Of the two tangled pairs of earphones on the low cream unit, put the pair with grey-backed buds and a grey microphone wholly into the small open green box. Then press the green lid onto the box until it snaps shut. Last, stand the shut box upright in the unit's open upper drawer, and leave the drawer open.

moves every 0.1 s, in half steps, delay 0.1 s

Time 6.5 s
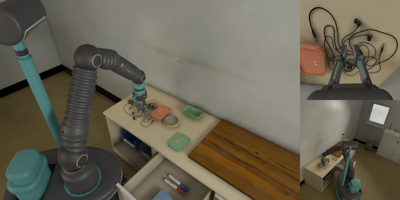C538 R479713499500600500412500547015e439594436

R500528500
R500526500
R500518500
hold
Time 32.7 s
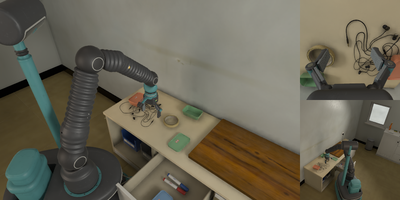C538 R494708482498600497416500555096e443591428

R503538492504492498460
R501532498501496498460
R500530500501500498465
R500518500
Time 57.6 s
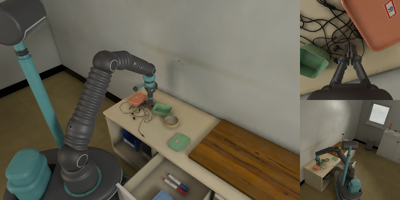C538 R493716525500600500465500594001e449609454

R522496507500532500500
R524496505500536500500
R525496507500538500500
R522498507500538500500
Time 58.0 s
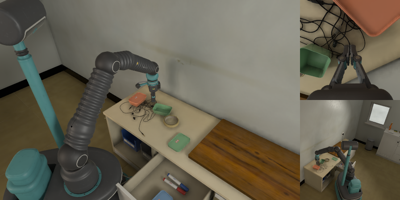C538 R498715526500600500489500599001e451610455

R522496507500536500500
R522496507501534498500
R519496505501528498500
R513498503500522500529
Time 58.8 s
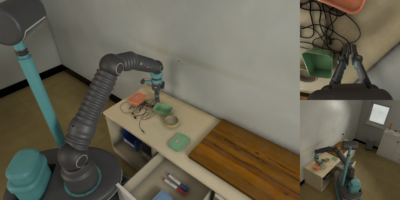C538 R504714528500600500522500598010e455614457

hold
R498496499500500500510
R488476496
R478458496500496500500
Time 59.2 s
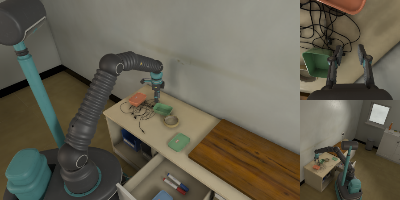C538 R504714528500600500522500598041e455613457

R478462496500484500500
R484482495500472500500
R484494495500464500500
R484494495500462500500
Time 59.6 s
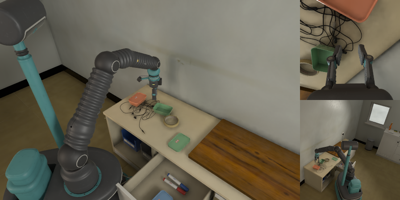C538 R500708527500600500508500600040e451609454

R485496493500462500500
R485496493500462500500
R483498492499464502500
R485496493500466500500
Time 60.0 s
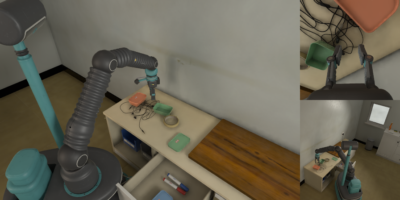C538 R496707526500600500480500598040e449607452

R488496496500472500500
R490498497500478500500
hold
hold
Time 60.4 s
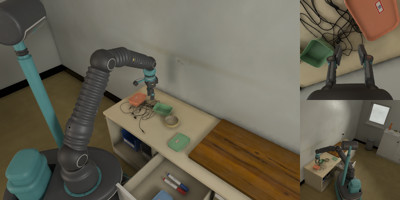C538 R494707525500600500462500593040e448606451

R500498500500500500500
hold
R500500500500498500474
R500504500500492500500
R500508500500486500500
R501512498500478500500
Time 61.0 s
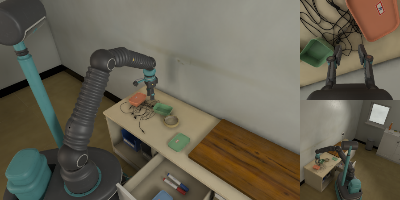C538 R494707525500600500460500592040e448606451

R503514500500470500500
R502516501500468500500
R502516501500468500500
R502514501500468500500
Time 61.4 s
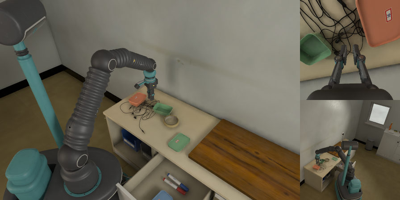C538 R494710525500600500443500582014e448607452

R503514500500472500500
R502518501500480500500
R500524500500490500500
R500530500500496500500
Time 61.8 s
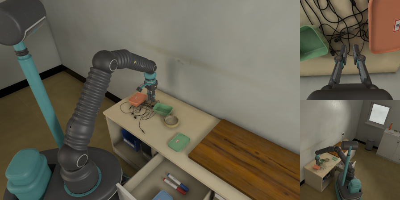C538 R494713525500600500428500569014e449608454

R501532498
R501520498
R500506500
R500502500500500500493
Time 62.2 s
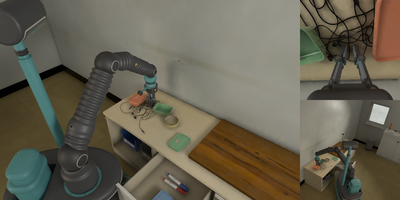C538 R494719525500600500426500568014e450610455

R500502500500500500493
R500502500500500500493
hold
R500500500500500500491
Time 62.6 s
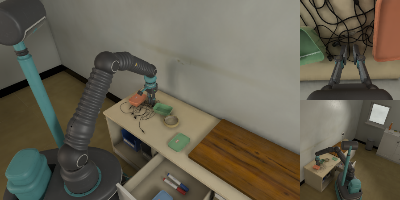C538 R494719525500600500426500568009e450610456

hold
hold
hold
hold
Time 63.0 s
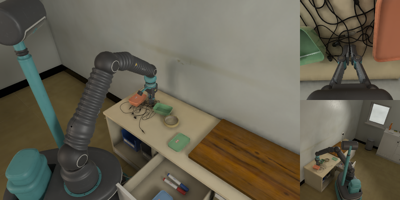C538 R494719525500600500426500568001e450610456

hold
R505486504500502500500
R511474511501504498500
R523468520505510496500
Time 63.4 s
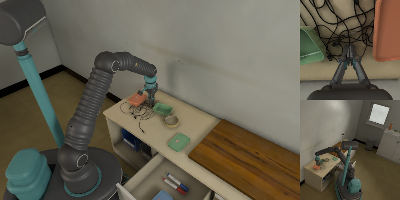C538 R495718525500600500427500568000e450610455

R532470524509518495500
R536470528510524493500
R538472529510524493500
R538478529512526491500
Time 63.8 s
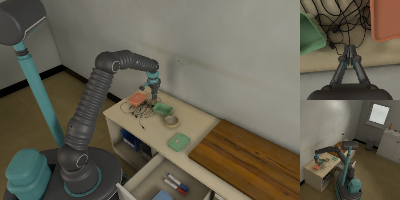C538 R501711530504600505435499576000e451610455

R536488525512526491500
R528508519512526494500
R521528511511526496500
R515534507511522496500
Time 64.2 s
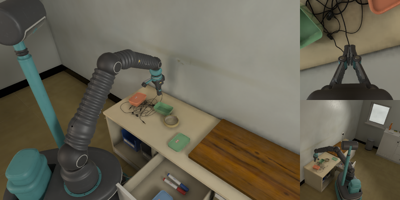C538 R508709536510599511450495587000e453612456

R509528505508516496535
R504514501504508498500
R502504501
hold
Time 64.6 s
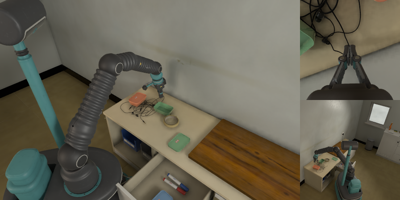C538 R510715537514598515461491592001e454613457

hold
hold
R498496499
R490476493
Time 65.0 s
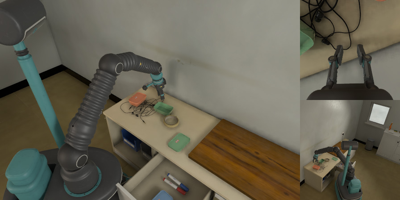C538 R510715537514598515461491592035e454614457

R481456483499498502510
R470452477495492504500
R462464474490482507500
R459480471487476510500
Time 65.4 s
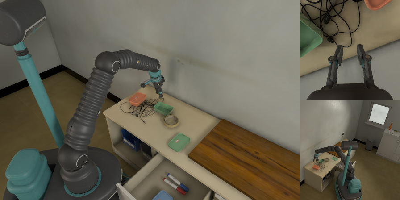C538 R507708534513598514459492591035e451609453

R459492471483472512500
R459496471483470512500
R462496474483472512500
R469498478487478510500
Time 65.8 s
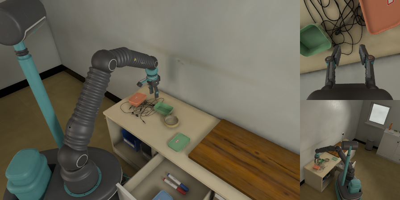C538 R498705528503600505442498582045e449606451

R477500485490484507500
R487498490494492505500
hold
hold
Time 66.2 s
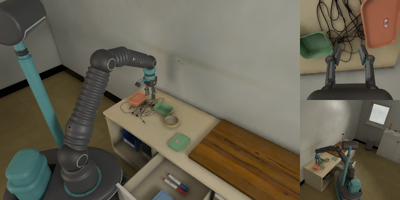C538 R493705524498600498433500574045e448606452

R504506505501492498471
R508514509501484498500
R511522511501476498500
R513524513504472498500
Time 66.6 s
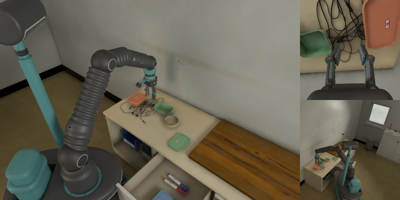C538 R494706525498600498429500570045e448607453

R512524514504472498500
R510524513504476498500
R508526509501482498500
R506528505501490498500
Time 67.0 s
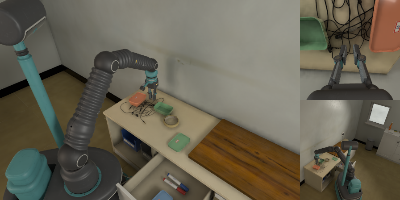C538 R496712528499600500416500555016e450610455

R503532502
R502530501
R500520500
hold
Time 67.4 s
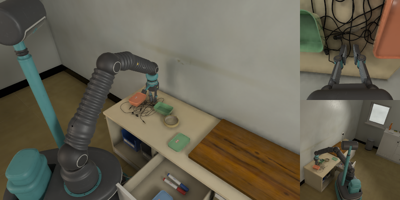C538 R497718529500600500414500551016e452613458

R500502500500500500492
R500502500500500500492
R500502500500500500492
hold
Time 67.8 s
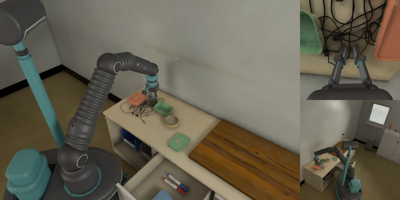C538 R497719529500600500414500551016e452613458

R500502500500500500486
hold
hold
hold
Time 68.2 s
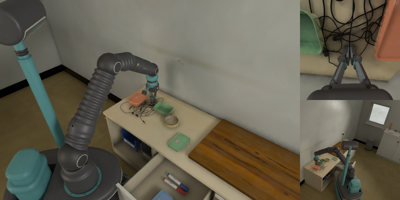C538 R497719529500600500414500551001e452613458

hold
hold
R502480501500506500500
R505460504500514500500
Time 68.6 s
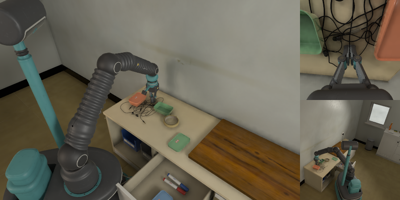C538 R497719529500600500414500551001e452613458

R508446503500520500500
R508446503500524500500
R508448503500522500500
R506458502500516500500
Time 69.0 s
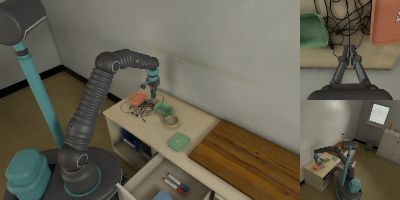C538 R498708530500600500423500564001e451611456

R504478501500508500500
R502492501
hold
hold
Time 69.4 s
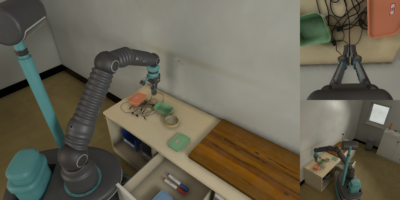C538 R499704530500600500426500568001e451610455

hold
R494526498
R492540497
R503486500
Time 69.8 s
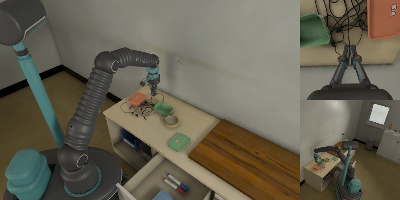C538 R498707530500600500426500568001e451610455

R514420505
R508446503
R498508499
R504482501
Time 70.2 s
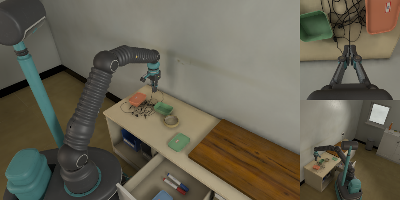C538 R500700530500600500426500568001e450609454

R515420504
R509446502
R498508499
R503482502
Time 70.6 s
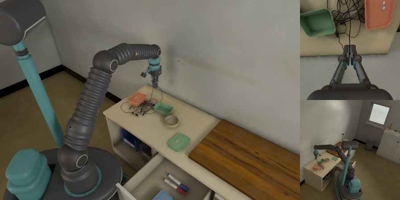C538 R501692531500600500426500568001e450608453

R514418505
R513422503
hold
R500498500
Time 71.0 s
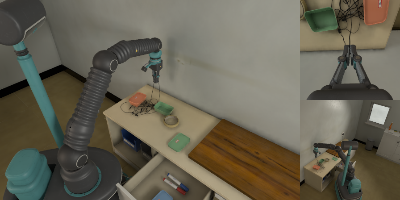C538 R503681531500600500426500568001e450607452

hold
hold
hold
hold
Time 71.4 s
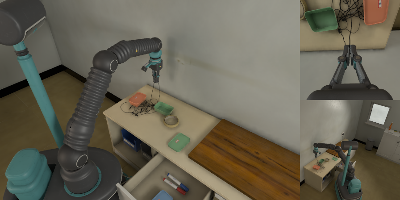C538 R503681531500600500426500568001e450607452

hold
hold
hold
hold
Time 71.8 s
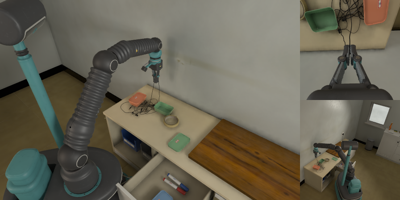C538 R503681531500600500426500568001e450607452

hold
hold
hold
hold
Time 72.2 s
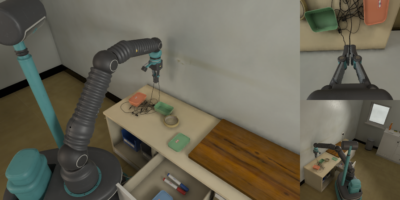C538 R503681531500600500426500568001e450607452

hold
hold
hold
hold
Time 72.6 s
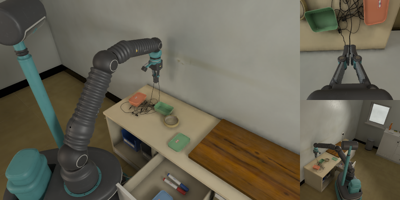C538 R503681531500600500426500568001e450607452

R505516516505504496500
R512534534509506492500
R515550547514508488500
R515556552515510487500
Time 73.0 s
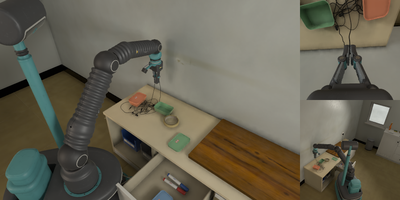C538 R504686536504600504428500570001e450609454

R513558545515510487500
R509560537513510490500
R505556526513508493500
R501558521509508495500
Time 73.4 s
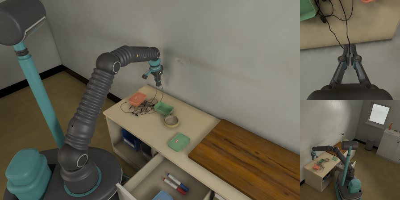C538 R507698545513598513433498575001e451613458

R501558516509508495500
R501558516509508495500
R501552511506506495500
R500542510505504496539
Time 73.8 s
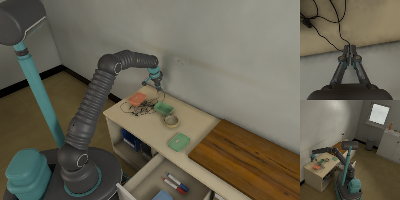C538 R507711549517597519438496578001e452616461

R500524507504502498500
hold
R500500500
hold
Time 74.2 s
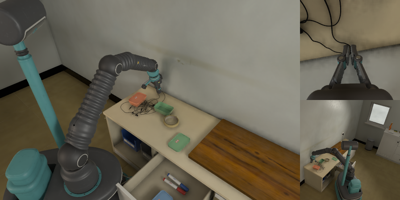C538 R507715550519596520439495579008e452618463

hold
hold
hold
R500494497
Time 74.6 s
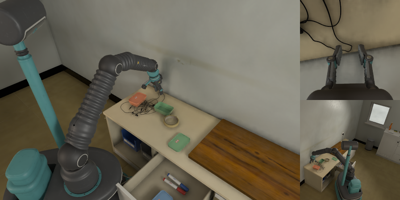C538 R507715550519596520439495579040e452618463

R493476487
R484456472499500502505
R473450454494494505500
R465460440487488510500
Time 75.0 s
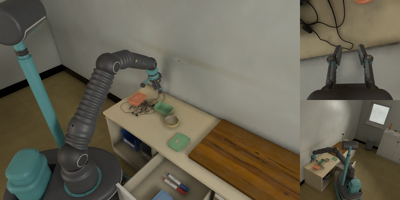C538 R505709546518596520438495579040e450614460

R461474432481482515500
R459486428477478517500
R459494428474478518500
R461494430475478519500
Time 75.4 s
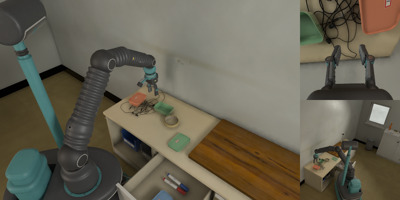C538 R496704532506599508428499570045e447607453

R468496443481482515500
R476496459484488511500
R486500479490492507500
R496500492
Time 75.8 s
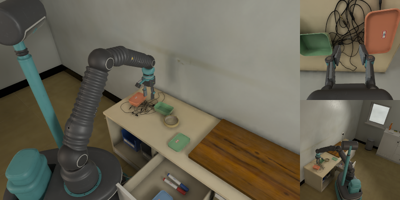C538 R490704521497600495421500562045e446604450

hold
hold
R506514512502504497470
R511528526505508496500
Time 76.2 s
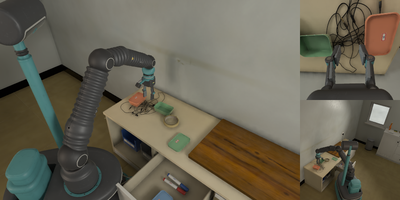C538 R490704521496600495421500561045e447604450

R516538535506510495500
R518540536508512493500
R515540527506508495500
R509536515504504498500
